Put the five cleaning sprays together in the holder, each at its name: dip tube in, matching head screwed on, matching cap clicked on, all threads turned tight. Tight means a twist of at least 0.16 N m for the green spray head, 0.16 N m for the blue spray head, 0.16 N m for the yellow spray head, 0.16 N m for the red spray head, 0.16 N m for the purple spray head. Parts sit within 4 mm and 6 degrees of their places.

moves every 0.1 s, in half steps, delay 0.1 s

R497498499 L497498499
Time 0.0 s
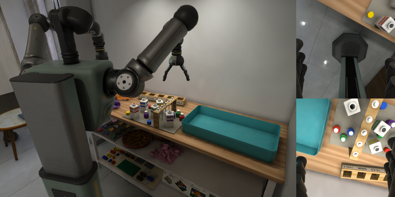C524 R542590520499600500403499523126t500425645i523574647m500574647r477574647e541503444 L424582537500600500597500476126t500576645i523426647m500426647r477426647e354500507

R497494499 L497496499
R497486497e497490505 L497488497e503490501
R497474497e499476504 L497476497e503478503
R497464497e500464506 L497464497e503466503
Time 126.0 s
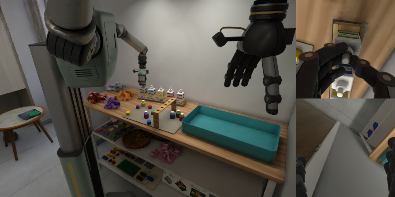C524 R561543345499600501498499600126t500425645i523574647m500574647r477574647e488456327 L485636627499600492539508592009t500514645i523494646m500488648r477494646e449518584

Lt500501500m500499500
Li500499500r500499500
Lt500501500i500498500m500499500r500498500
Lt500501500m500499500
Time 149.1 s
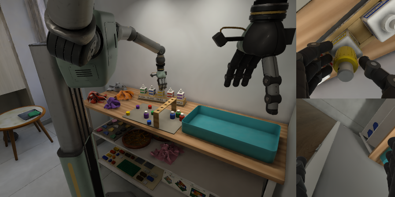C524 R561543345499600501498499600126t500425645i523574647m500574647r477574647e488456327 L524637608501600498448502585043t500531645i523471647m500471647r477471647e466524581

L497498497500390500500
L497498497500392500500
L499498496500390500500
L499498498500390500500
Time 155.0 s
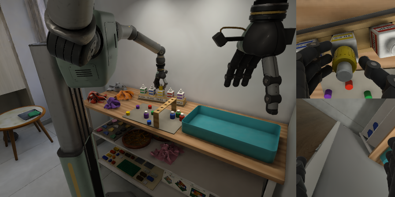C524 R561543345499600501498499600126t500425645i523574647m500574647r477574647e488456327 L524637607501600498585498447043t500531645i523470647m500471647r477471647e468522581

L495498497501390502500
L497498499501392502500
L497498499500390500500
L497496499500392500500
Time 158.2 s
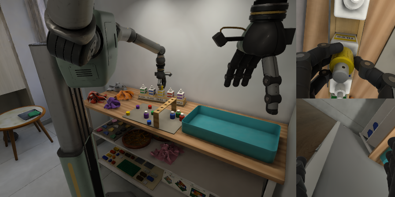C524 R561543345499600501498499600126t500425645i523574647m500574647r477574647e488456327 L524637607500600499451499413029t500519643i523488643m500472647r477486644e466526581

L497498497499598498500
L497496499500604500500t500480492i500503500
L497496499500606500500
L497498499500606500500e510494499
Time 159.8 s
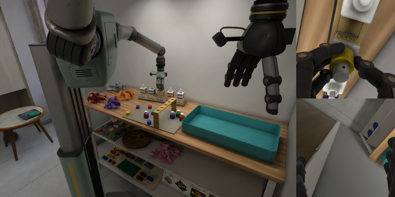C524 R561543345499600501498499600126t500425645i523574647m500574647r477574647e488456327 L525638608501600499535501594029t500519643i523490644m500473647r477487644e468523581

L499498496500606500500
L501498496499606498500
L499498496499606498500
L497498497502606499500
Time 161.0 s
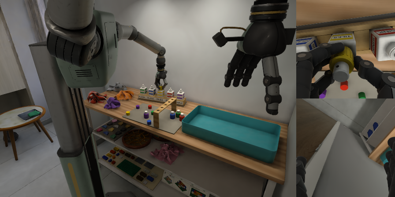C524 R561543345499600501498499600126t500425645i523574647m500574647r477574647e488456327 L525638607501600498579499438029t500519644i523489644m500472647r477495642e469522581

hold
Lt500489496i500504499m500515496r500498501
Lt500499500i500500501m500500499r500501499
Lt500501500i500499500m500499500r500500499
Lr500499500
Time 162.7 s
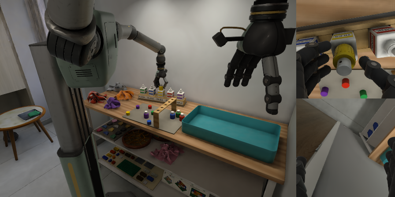C524 R561543345499600501498499600126t500425645i523574647m500574647r477574647e488456327 L525634607501600498578498437048t500531645i523469646m500466646r477469646e467521581

L507436470500488500500t500502500i500499500r500500501
L519452440500478500500i500499500m500502500r500499500
L527468414500470500500
L536478401500468500500e520490498
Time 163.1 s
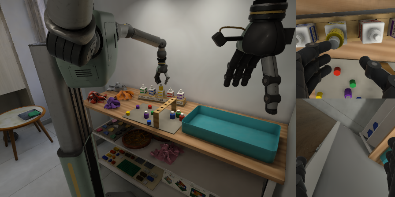C524 R561543345499600501498499600126t500425645i523574647m500574647r477574647e488456327 L528622596501600499586498449046t500532645i523469646m500468646r477469647e462518583

L538484394501466502500e534490495
L537488392498466501500e539494492
L535492392498466501500e547496489
L534494395500466500500
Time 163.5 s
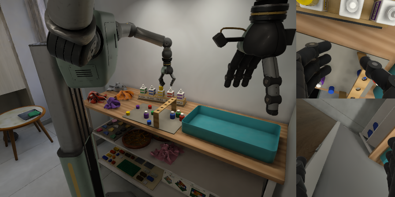C524 R561543345499600501498499600126t500425645i523574647m500574647r477574647e488456327 L536620576501600499595499469046t500533645i523469646m500469646r477469647e467517582

L535498392500466500500
L536502394500466500500
L536506394498466501500
L536512394497466499500
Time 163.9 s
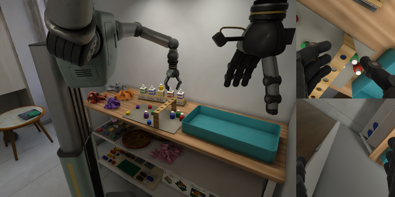C524 R561543345499600501498499600126t500425645i523574647m500574647r477574647e488456327 L544620553501600499600499494046t500533645i523469646m500469646r477469646e479517578

L534522395499466498500e580508460
L533532399500466500500
L532546408500466500500
L527562420499466498500
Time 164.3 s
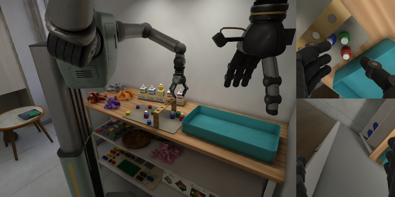C524 R561543344499600501498499600126t500425645i523574647m500574647r477574647e488457328 L553627529500600499598500522046t500533645i523469646m500469646r477469646e499521567

L520576437499468498500
L512580458498472501500
L504570480500478500500
L500552494499486498500
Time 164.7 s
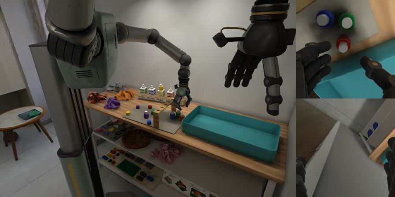C524 R561543344499600501498499600126t500425645i523574647m500574647r477574647e488457328 L556642519500600499591501541046t500533645i523469646m500469646r477469646e507528560

L498530501
L498510501
hold
hold
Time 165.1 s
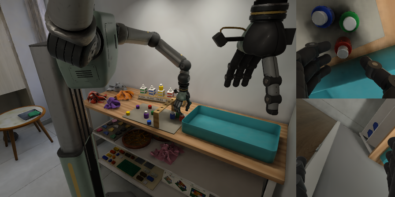C524 R561543344499600501498499600126t500425645i523574647m500574647r477574647e488457327 L556648519501600498590500544046t500533645i523469646m500469646r477469646e508533558

L495514497
L492530496
L493548498501500502500
L496554501
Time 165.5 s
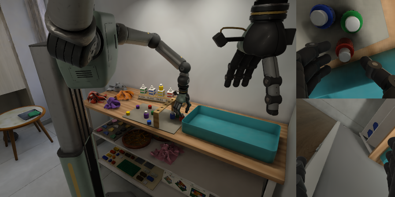C524 R561543344499600501498499600126t500425645i523574647m500574647r477574647e488457328 L556654518500600499590501544046t500533645i523469646m500469646r477469646e509537556

L497548499
L498530501e507514483
L498514501
hold
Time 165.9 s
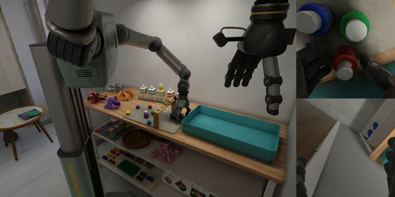C524 R561543344499600501498499600126t500425645i523574647m500574647r477574647e488456327 L556662518500600499590501544046t500533645i523469646m500469646r477469646e510540552

hold
Lt500499500i500501500m500502500r500502500
Lt500495500i500505500m500505500r500505500
Lt500492500i500508500m500508500r500508500
Lt500495500i500505500m500505500r500505500
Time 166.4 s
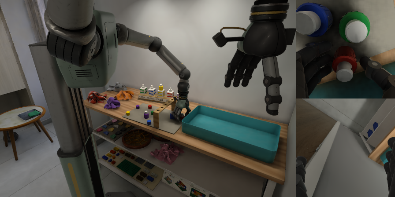C524 R561543344499600501498499600126t500425645i523574647m500574647r477574647e488456327 L556662518500600499590501544044t500532645i523470646m500470646r477470647e510540552

Lt500495500i500504500m500505500r500505500
Lt500495500i500504500m500504500r500504500
Lt500495499i500502500m500503500r500502500
Lt500489497i500505499m500506499r500504499
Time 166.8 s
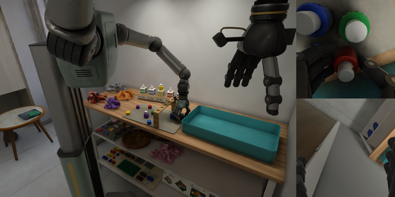C524 R561543344499600501498499600126t500425645i523574647m500574647r477574647e488456327 L556662518500600499590501544033t500526645i523476646m500475647r477477646e510540552

Lt500485495i500506498m500509497r500506498
hold
Lt500487495i500506498m500514496r500506498
Lt500489496i500504499m500516496
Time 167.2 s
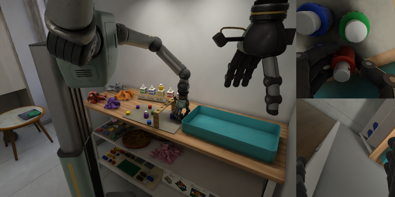C524 R561543344499600501498499600126t500425645i523574647m500574647r477574647e488456327 L556662518500600499590501544030t500520644i523482645m500473647r477483645e510540552

Lt500490497i500503500m500517496r500503500
Lm500518495
hold
Lt500491497m500513497
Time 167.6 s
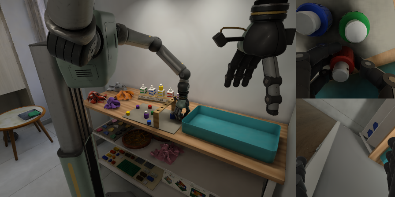C524 R561543344499600501498499600126t500425645i523574647m500574647r477574647e488456327 L556662518500600499590501544030t500520644i523485644m500473647r477486644e510540552

L498500501t500493498i500499500m500512497r500499500
Lt500495499i500498501m500511498r500498501
Lt500496499m500510498r500497501
Lt500497500i500498501r500497501
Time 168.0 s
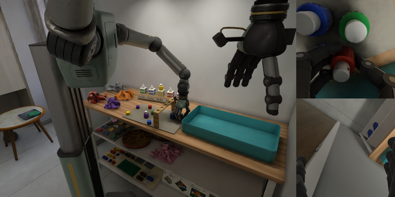C524 R561543344499600501498499600126t500425645i523574647m500574647r477574647e488456327 L556662518500600499590501544031t500521644i523484645m500473647r477485645e510540552

Li500498500
L496490501502498499500t500498499i500498500m500509498r500498500
L496476501502496499500t500498499i500498500m500508498r500498500
L499456503499490498500
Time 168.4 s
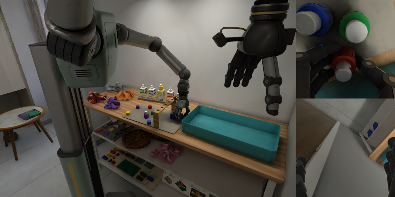C524 R561543344499600501498499600126t500425645i523574647m500574647r477574647e488456327 L555662518500600499589501545031t500523645i523482645m500474647r477483646e510540553

L499438504500478500500t500496499m500509498
L497426511500468500500t500492498i500501500m500511498r500502500
L495420518500464500500t500487496i500504499m500512497r500504499
L493422532498462501500m500512497
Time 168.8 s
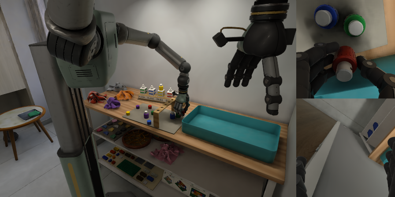C524 R561543344499600501498499600126t500425645i523574647m500574647r477574647e488456327 L555648520501600499580500560031t500523645i523482645m500475647r477482645e505532560

L492426542498462501500t500489496
L490436554501462502500t500493498i500500501m500511497r500500501e472466530
L488446562501462502500t500496499i500498501m500510498r500498501
L488454569500462500500t500498500i500497501m500509498r500497501
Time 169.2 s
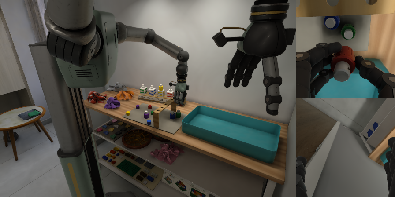C524 R561543344499600501498499600126t500425645i523574647m500574647r477574647e488456327 L554633530500600499560501580030t500521644i523484645m500474647r477485645e498525568

L486464576500462500500t500499500
L485474580501462502500i500497501m500508499r500497501
L486482582500462500500t500498500m500507499
L485488580500464500500t500498499
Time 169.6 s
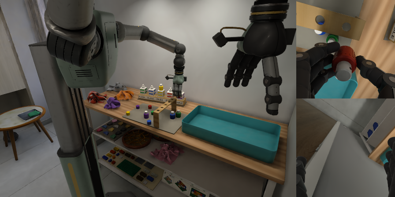C524 R561543345499600501498499600126t500425645i523574647m500574647r477574647e488456327 L551626547500600499534501594031t500524645i523481646m500475648r477482646e488523574

L486492582500462500500m500505498
L486496582502462499500t500498499i500499500r500499500
L484498583503462501500
L484498581501462502500t500496499m500507499
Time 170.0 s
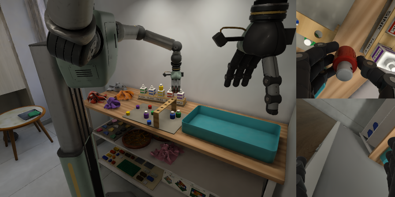C524 R561543345499600501498499600126t500425645i523574647m500574647r477574647e488456327 L548625565500600499506501600032t500525645i523480647m500475647r477481647e481523577

L484498581500462500500t500492498i500502499m500508498r500502499
L485498580502464499500t500489497i500504499m500509498r500504499e490494503
L486498582502462499500
L487496578502464499500t500491498i500502500
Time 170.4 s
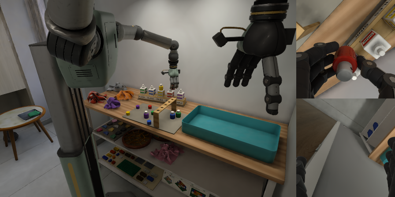C524 R561543345499600501498499600126t500425645i523574647m500574647r477574647e488456327 L546625583500600499478501598031t500523645i523482646m500475647r477482646e479522578

L484498570500468500500t500495499i500499500m500508498r500499500
L490500554500476500500t500497499m500508498
L494504533502484499500t500498499i500498500m500507498r500497500
L497506516502492499500t500498499i500498500
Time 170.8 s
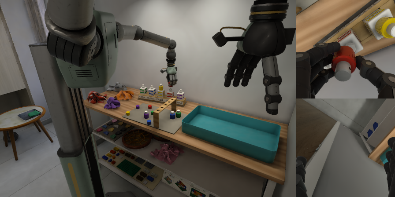C524 R561543345499600501498499600126t500425645i523574647m500574647r477574647e488456327 L544625597500600499458501591031t500523645i523482646m500474648r477483646e479523578

Lt500498500r500498501
Lt500496499m500508498
L497496497t500493498i500501500m500509498r500502500
Lt500491497i500502500m500509498
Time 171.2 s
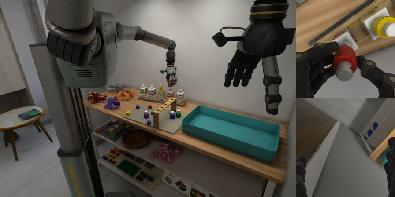C524 R561543345499600501498499600126t500425645i523574647m500574647r477574647e488456327 L543626598500600499456501590031t500524645i523481646m500475647r477480647e479523578

L497500499t500492498
L499506498t500493498m500508498
L501510497t500495499m500508498
L501512497t500496499i500499500m500507498r500499500
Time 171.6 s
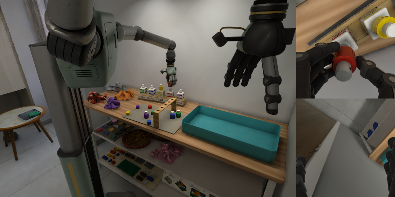C524 R561543345499600501498499600126t500425645i523574647m500574647r477574647e488456327 L544627598500600499456501590031t500523645i523482646m500475647r477483646e480524577

L499516498t500497499i500498500
L497520499t500498499r500498500
L497520499m500506499
L497518497t500496499m500508498
